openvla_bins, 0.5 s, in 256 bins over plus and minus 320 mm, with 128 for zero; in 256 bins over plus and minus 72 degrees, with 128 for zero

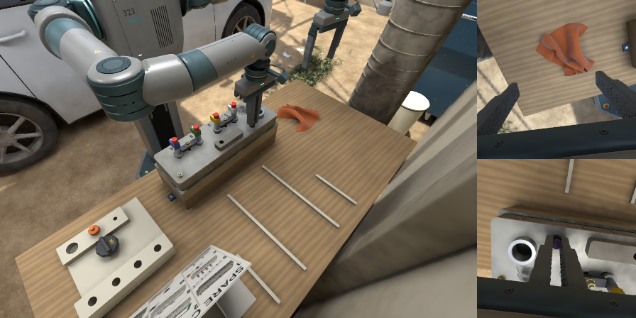R 48 -133 762, -1 61 79, -72 54 -43, 12. L 309 -383 861, -1 61 79, -83 43 -35, 128. Base. Camera 1482, 1 -61 -79

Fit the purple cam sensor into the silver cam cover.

128 130 131 128 128 128 0 128 128 128 128 128 128 254 128 128 128
